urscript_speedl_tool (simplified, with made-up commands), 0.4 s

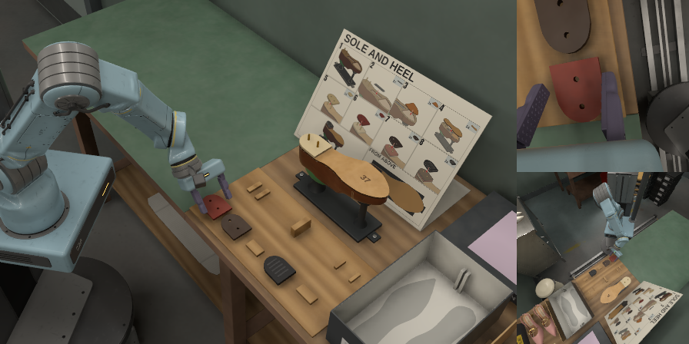R -118 1042 870, 37 81 -46, -78 0 -63, 59. Base. Camera 1073, 0 73 68, 100 0 0

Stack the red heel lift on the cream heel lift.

speedl(in_tool([-0.007, 0.000, 0.010, 0.00, 0.00, 0.00]), a=5)
rq_move(47)
set_base([0.000, 0.000, 0.000])
